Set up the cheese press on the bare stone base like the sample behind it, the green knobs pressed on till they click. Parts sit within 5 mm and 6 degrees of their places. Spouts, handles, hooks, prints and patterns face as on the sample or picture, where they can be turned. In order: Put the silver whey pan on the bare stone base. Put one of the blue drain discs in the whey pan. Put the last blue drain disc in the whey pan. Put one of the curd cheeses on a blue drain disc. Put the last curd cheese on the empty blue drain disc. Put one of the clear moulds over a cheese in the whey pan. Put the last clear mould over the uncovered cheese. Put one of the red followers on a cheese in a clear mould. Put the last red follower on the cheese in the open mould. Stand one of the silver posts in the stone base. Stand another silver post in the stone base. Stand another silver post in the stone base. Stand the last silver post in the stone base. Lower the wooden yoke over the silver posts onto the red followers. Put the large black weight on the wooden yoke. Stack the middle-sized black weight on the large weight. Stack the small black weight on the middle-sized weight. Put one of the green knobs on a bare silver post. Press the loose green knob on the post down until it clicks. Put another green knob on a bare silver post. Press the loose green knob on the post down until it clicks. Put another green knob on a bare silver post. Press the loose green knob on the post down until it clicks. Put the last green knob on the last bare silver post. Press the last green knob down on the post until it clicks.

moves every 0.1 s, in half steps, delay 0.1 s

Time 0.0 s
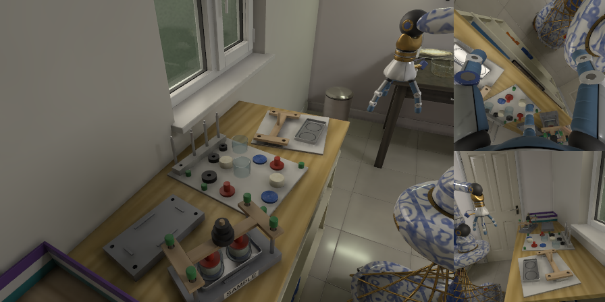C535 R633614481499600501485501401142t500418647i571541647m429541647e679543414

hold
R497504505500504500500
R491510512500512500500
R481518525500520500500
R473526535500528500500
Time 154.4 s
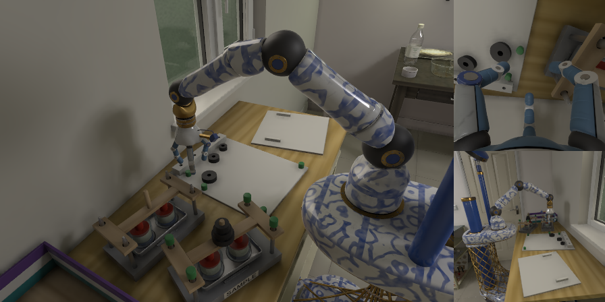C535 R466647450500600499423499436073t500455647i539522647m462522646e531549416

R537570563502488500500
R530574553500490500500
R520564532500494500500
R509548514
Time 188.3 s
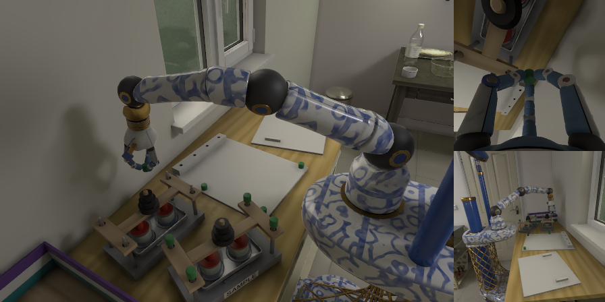C535 R434631425488599511422484560017t500484646i515508646m486509646e520564397

R499502494
hold
hold
hold
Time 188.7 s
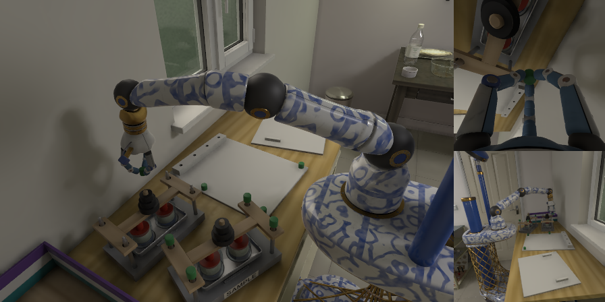C535 R432631423487599510422484560017t500484646i515508646m486509646e519565397

Ri490496496m509494495 B500505500
B500514500
B500524500
B500532501
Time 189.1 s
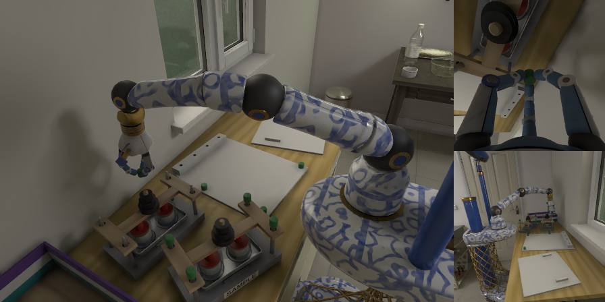C535 R431631419487599510422484560017t500484646i515509646m485508646e518565395

B499538501
B499542500
B500544500
B500544501
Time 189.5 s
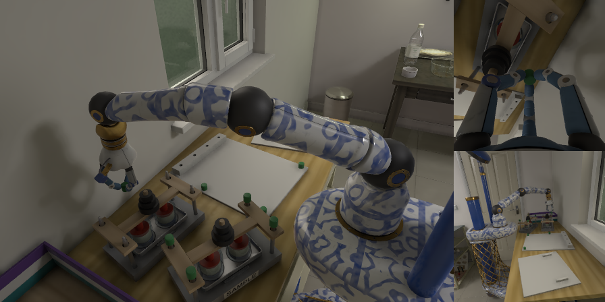C535 R423631403487599510421484560017t500484646i514509646m485508646e511565380

B500542501
B500537500
B500530500
B499522500
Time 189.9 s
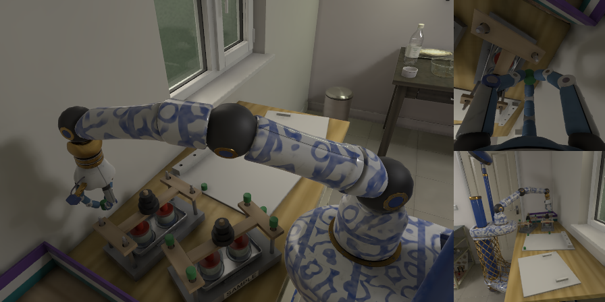C535 R415632387487599510421484560017t500484646i514509646m485508646e502565363

B499513500
hold
Ri491494495m510495495
hold
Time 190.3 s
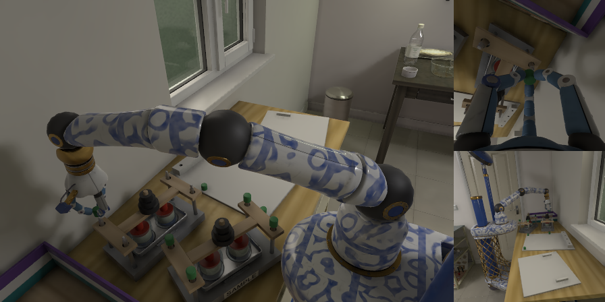C535 R413631383487599510421484560017t500484646i514509646m485508646e500565357

hold
hold
hold
R491506506
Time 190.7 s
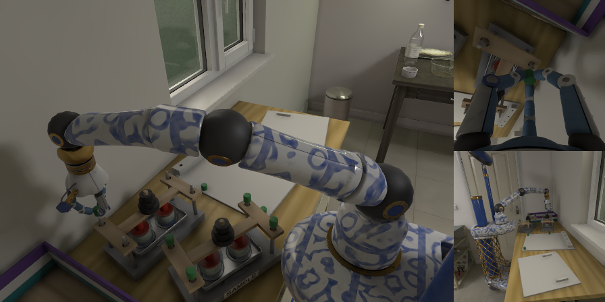C535 R413631383487599510421484560017t500484646i515508646m485509646e500565357

R484514510
R484518512
R490518509
R495512503
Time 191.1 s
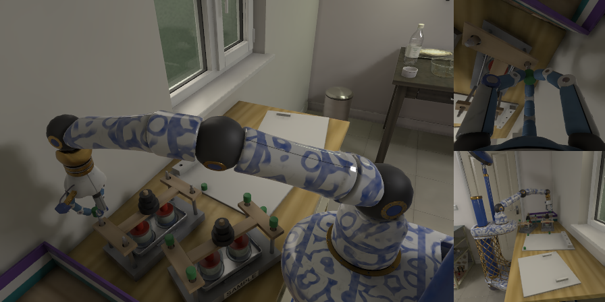C535 R410635385488599510421484560017t500484646i515508646m485509646e497570360

hold
hold
hold
R500500502
R500504502
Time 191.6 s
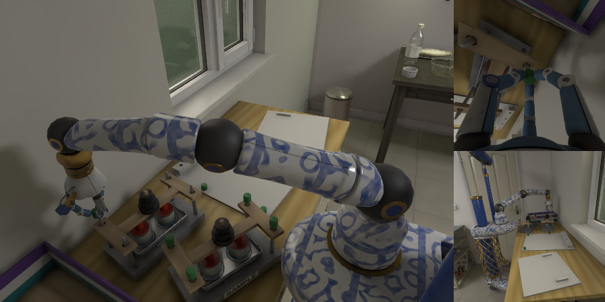C535 R410636385487599510421484560017t500484646i515508646m485509646e497571361

R503506503
R503506503
R500506502
R500508500
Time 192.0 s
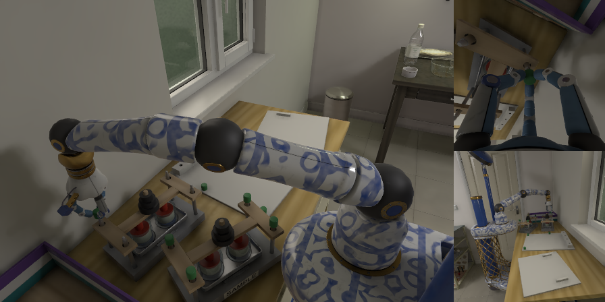C535 R410637386487599510421484560017t500484646i515508646m485509646e497571361

R500508500
R500508500
R500510500
R502510500
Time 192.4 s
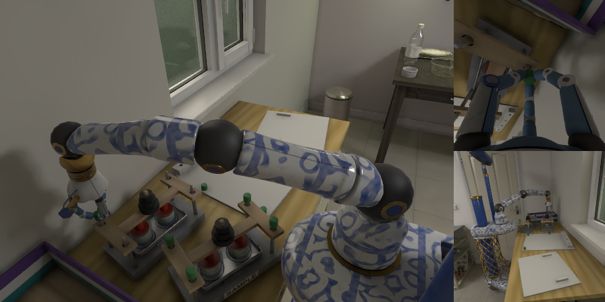C535 R410639386487599510421484560017t500484646i515508646m485509646e497572361

R502508500
hold
hold
Ri490496496m510494495
hold
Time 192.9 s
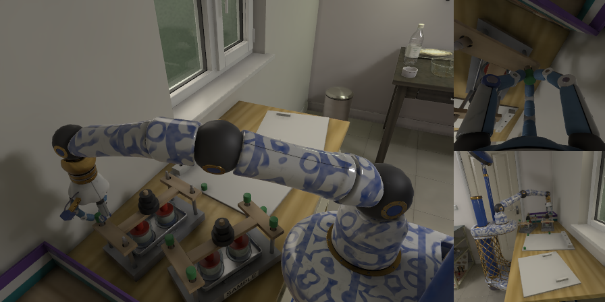C535 R410641386487599510421484560017t500484646i515508646m485509646e496572360

Rt500504499i495498498m505497498
R500500500500502500500t500499500i500499500m501500500
Ri501500500m499501500
R500500500t500498500i502500500m499501500
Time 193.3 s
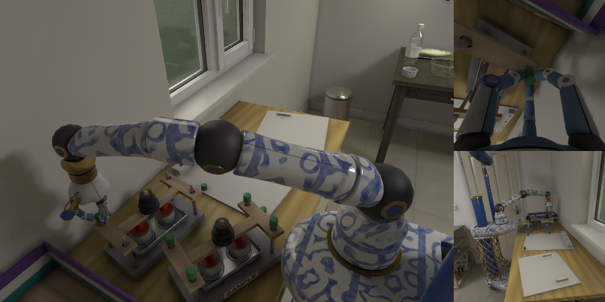C535 R410640386487599510422484560018t500484647i515509646m485509646e496572360

Rt500498500i502501500m498501500
R500500500500502500500
R500490500
R498472502500498500500t500498500
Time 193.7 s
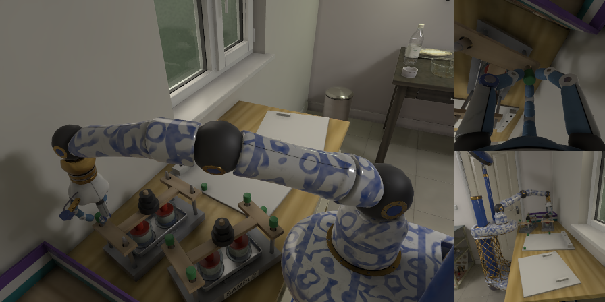C535 R410640386488599510422484561023t500481647i517510646m483510647e496572360

R498470502
R500484502500498500500
Rm499500500
hold
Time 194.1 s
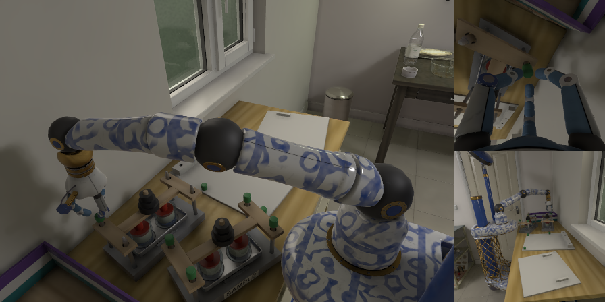C535 R410636386487599510421484560025t500479647i518510646m483510647e497571361

R500500500
Rt500505500i496498500m504498500
hold
R500502500t500505500i496498500m504498500
Rt500505500i496498500m505497500
R502500500t500505500i496498500
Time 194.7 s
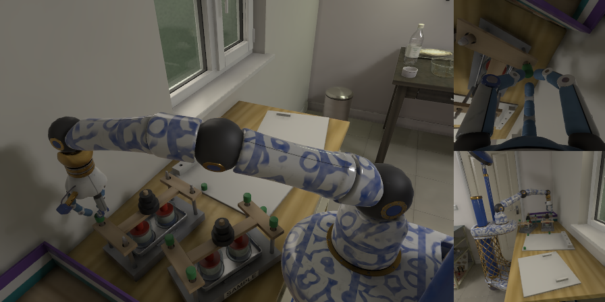C535 R410636386487599510421484560017t500484647i514508646m485508647e497571361

Rt500505500i496498500m505497500
Rt500505500i496498500m505497500
Rt500505500i496498500m505497500
Rt500505500i496497500m505497500
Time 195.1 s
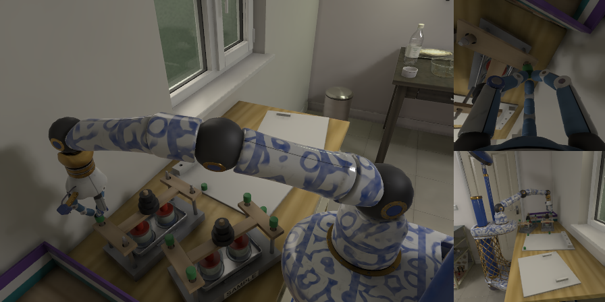C535 R410636386487599510421484560006t500490647i510506647m490506647e497571361

Rt500505500i496497500m505497500
Ri495497500
R500500500t500505497i495497497m506496496
R500502500t500506497i494497497m507496496
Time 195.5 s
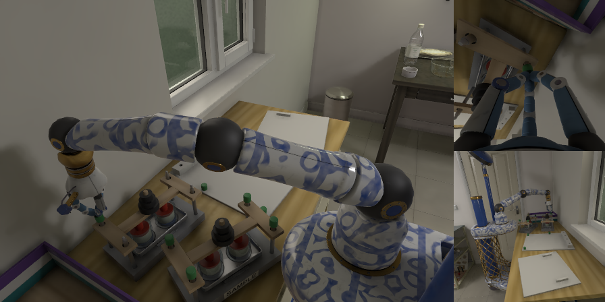C535 R410636386487599510421484560000t500493648i508504648m493504648e497571361

hold
R500502500i494496497m507495497
Rm507495496
R500506502
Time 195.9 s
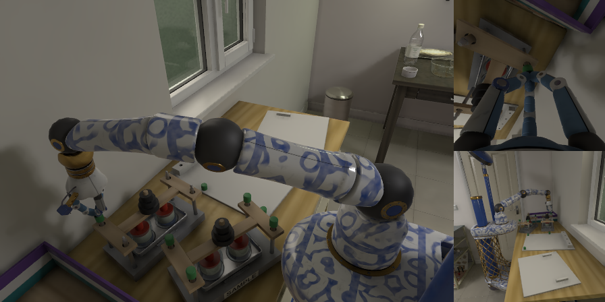C535 R410637386487599510421484560000t500494647i507504648m494504648e497571361

R500510502m507496496
R500516500t500507497i492495495m509494495
R498522500t500509495i488492492m513491492
R498528500t500510495i487491492m514490491
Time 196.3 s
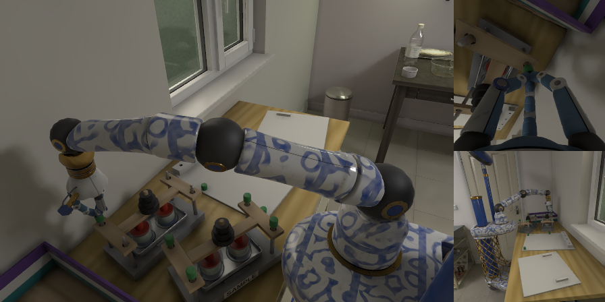C535 R410637386487599510421484560000t500495647i507505648m494505648e497571361

R498532500
R500532500
hold
hold
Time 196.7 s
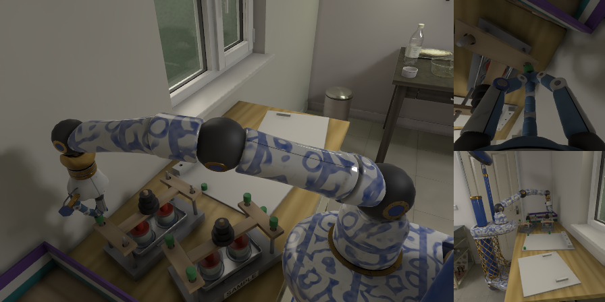C535 R410637386486599510422483560000t500496646i506505647m495505647e497571361

R500496502500502498500i488492492
R506462507500504500500t500502498i494496496m506495495
R519440520500510500500t500489499i507503498m493503498
R537442535498520498500t500481499i516509499m483508499
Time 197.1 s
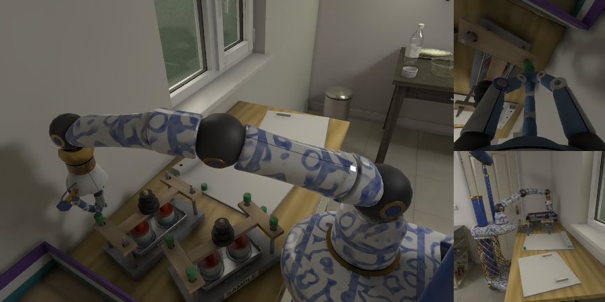C535 R411632387487599510423483562000t500494647i507504647m494504647e498569361

R546464551497528497500t500480500i516509500m483509500
R555482563497534497500
R560494566497536497500
R560504566497536497500e516474507
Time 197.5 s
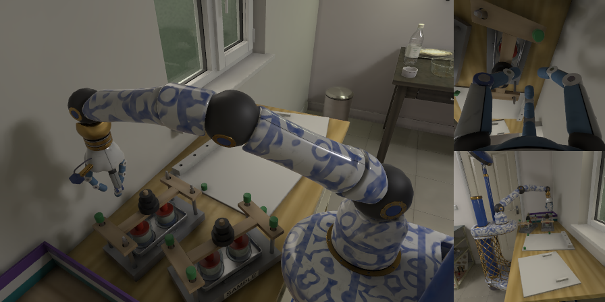C535 R422625399491599510439486578035t500474646i522513646m478513647e503559362

R560512566497536497500e512482508
R560514566495536497500
R560518566495538497500
R561522568495538497500
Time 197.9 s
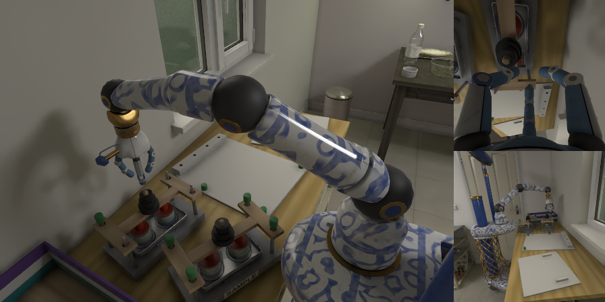C535 R436628414495599509462490592038t500473647i523513646m477513647e507554365

R562524566495536497500
R562526566496536499500
R560532566498536498500
R561538568496536499500
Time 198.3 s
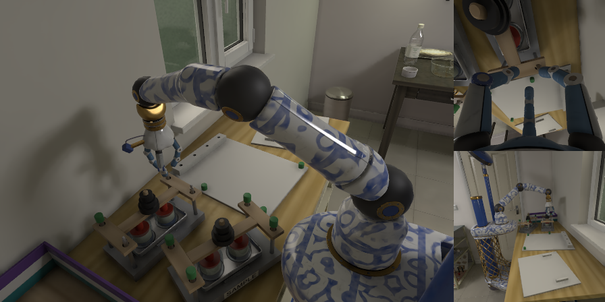C535 R450634428498600506490494599038t500473647i523513646m476513647e508552371

R560546566496536499500
R560554566496536499500e491520535
R555564561496534501500
R549576554496530501500
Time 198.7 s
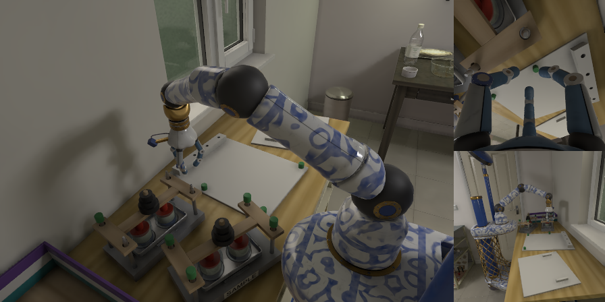C535 R463645443500600502518498598038t500473647i523513646m476513647e508554379

R540584542498522500500
R529586530500516500500
R516572517500510500500
R508552506
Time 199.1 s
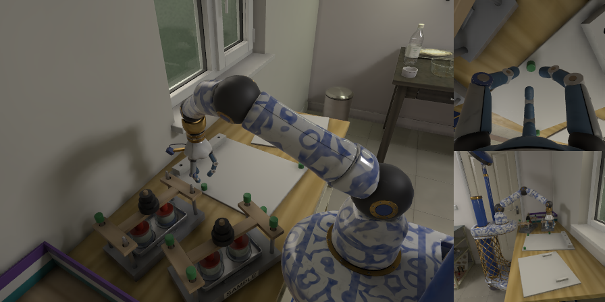C535 R471664451500600500533500594038t500473647i523513646m476513647e505562388

R502526500
hold
hold
hold
R500512502t500503500i498499500m503499500
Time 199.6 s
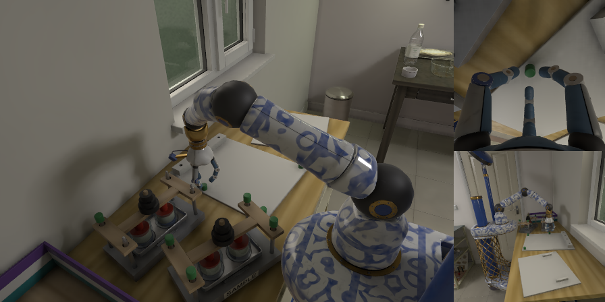C535 R471669452500600500534500594038t500473647i523513646m476513647e504566389

R498526502t500505500i496498500m505497500
R498532502
R500528500t500505500i496498500m505497500
R500514500t500505500i496497500m505497500
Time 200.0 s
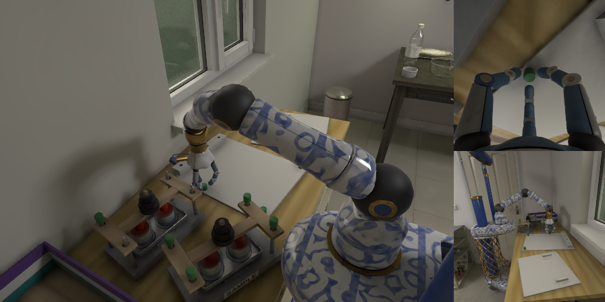C535 R471673452500600500534500594030t500477647i520512647m480511647e503569391

R500504500t500505500i496497500m505497500
Rt500505500i496497500m505497500
Rt500505500i496498500m505497500
Rt500501500i499500500m502499499
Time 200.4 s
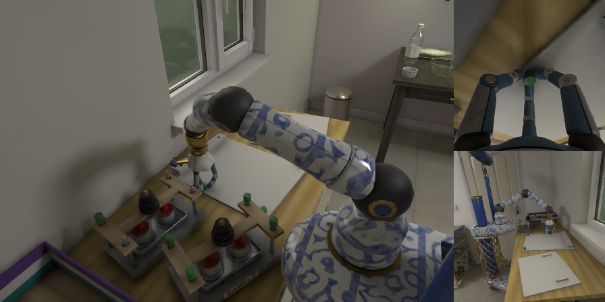C535 R471675452500600500534500594020t500482647i516509647m485509647e503570391

Rt500503498i495497497m506497496
Rt500506496i491495495m510494494
Rt500509495i488493493m512493493
R500496500t500509496i489494495m510494495
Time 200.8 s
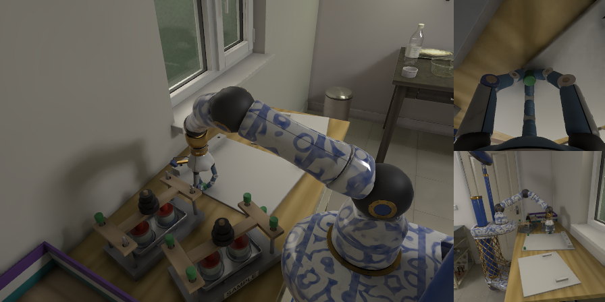C535 R471675452500600500534500594017t500483646i515508646m487508646e503570391

R500478500m510494495
R497456497t500507497i491495496m508495496e505480485
R488432491t500505498i493496497m507496497e507470478
R476416483500502500500e508464473
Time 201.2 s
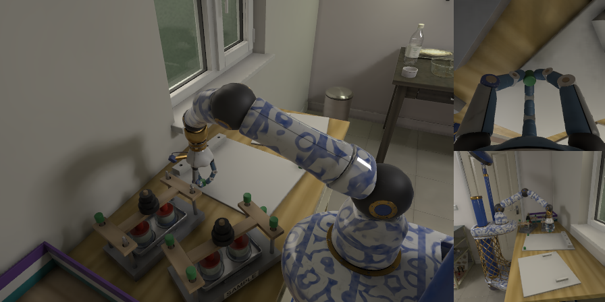C535 R471669452500600500534500594017t500483646i515508646m487508646e504567390

R463410473t500506498i492495496e507468470
R451414464500502498500t500507497i491495495m509494495
R444422459500504498500t500508497i490494495m510494495
R439428456t500508496
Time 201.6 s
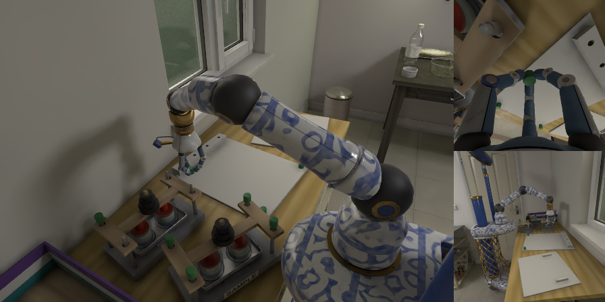C535 R461649445500600500535500594017t500483646i515508646m486508646e505560383

R440438454500504498500i490494495
R443450458
R456474469498502500500
R471494480498502500500
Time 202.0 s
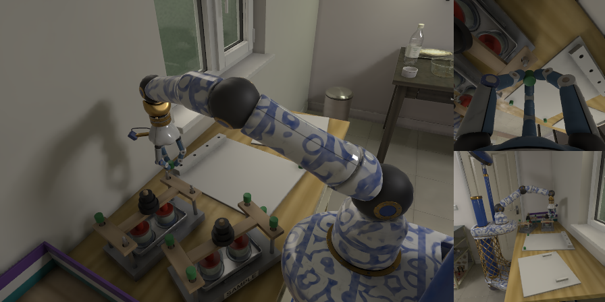C535 R449637436501600500537499593017t500483646i515508646m487508646e504560378

R486502491t500507498i491495496m508495496
Rt500505498i493496497m507496497
R502500500
hold
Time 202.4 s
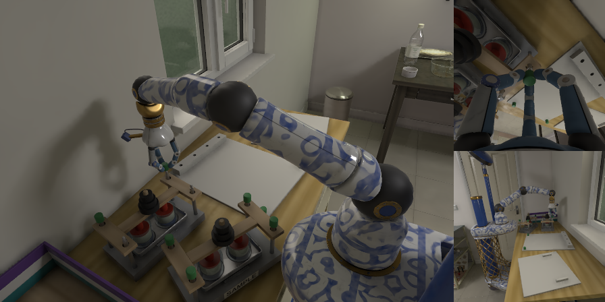C535 R446637434501600500538500592017t500483646i515508646m486508646e503562378

R500500500i493495496
R500502502
R500506502
R502508500
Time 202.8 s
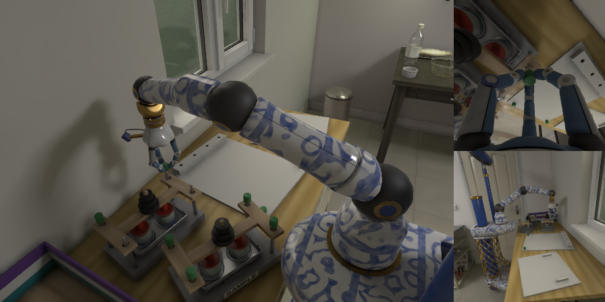C535 R446637434501600500538500592017t500483646i515508646m486508646e503561378

R502508500
R500506500
R500508500
R500510500
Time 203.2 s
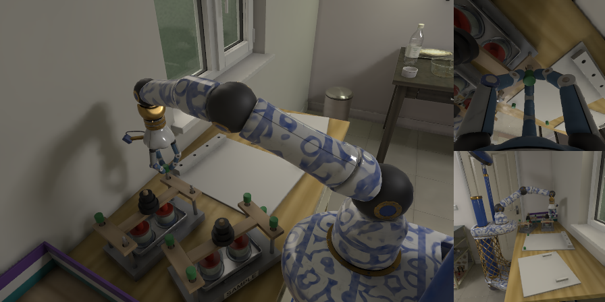C535 R446639434501600500538500592017t500483646i515508646m486508646e503562378

R500510500
R500510500
R500508500
R500504500
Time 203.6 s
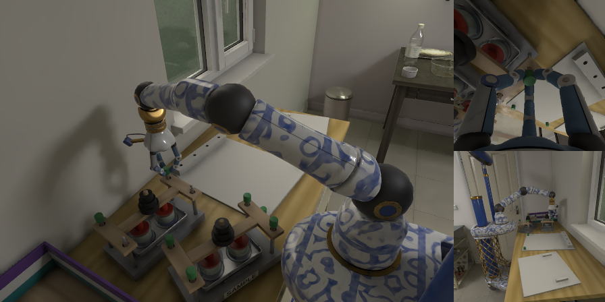C535 R446641434501600500538500592017t500483646i515508646m486508646e503563378

hold
hold
Rt500503499i496498499m503498499
Rt500499500i499500500m501500500
R502500500500502500500i501500500m499500500
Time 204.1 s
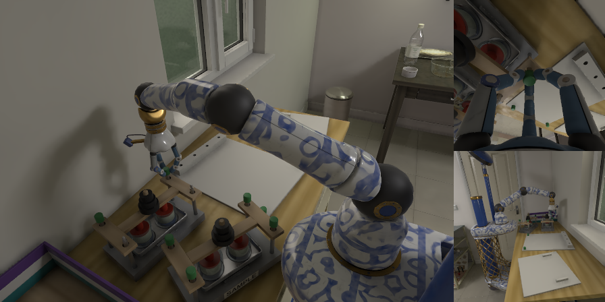C535 R446642434501600500538500592017t500483646i515508646m486508647e502563378

Rt500498500i501501500m499501500
R500500500t500498500i502501500m498501500
R500496500
R500478500
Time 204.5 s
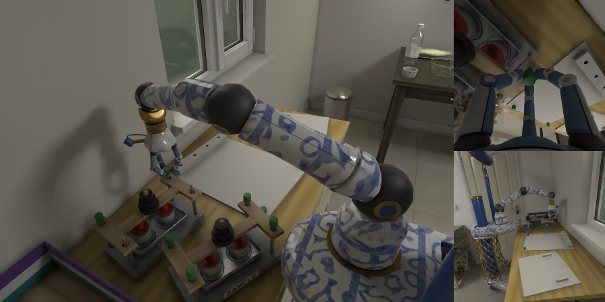C535 R446642434501600500539500592021t500481647i517509647m485509647e503563378

R500464500500498500500m498502500
R500474500i500501500
hold
hold
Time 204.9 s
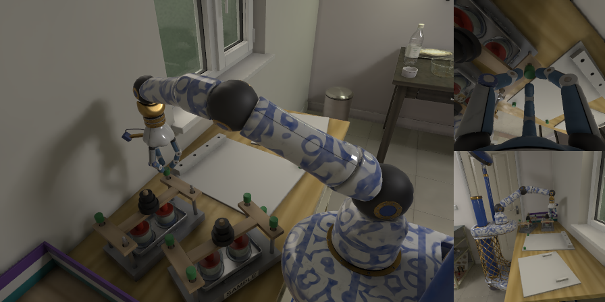C535 R446637434501600500538500592024t500480647i518510647m483510647e504561378

hold
Rt500503500i497498500m503498500
Rt500505500i495497500m505497500
Rt500505500
Rt500505500i495497500m505497500
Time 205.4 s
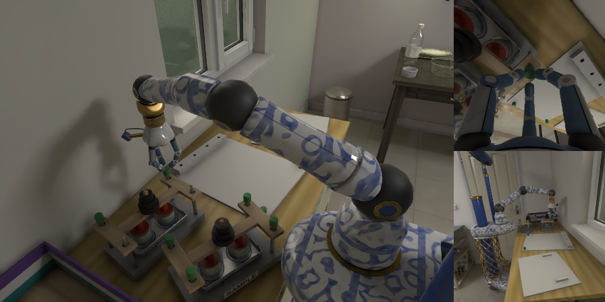C535 R446636434501600500538500592018t500483647i515509647m485509647e504561379

Rt500505500i495497500m505497499
Rt500505500i495497500m505497500
Rt500505500i495497500m505497500
Rt500505500i495497500m505497500
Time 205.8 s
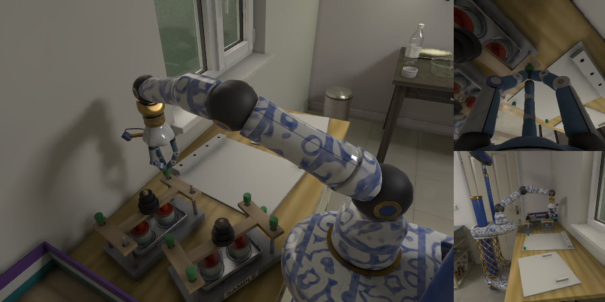C535 R446636434501600500538500592006t500489647i510506647m490506647e504561379

Rt500505500i495497500m505497500
Ri497498499m503498499
R500500500t500505498i493496496m507496496
Rt500505497i493496496
R500502500m507496496
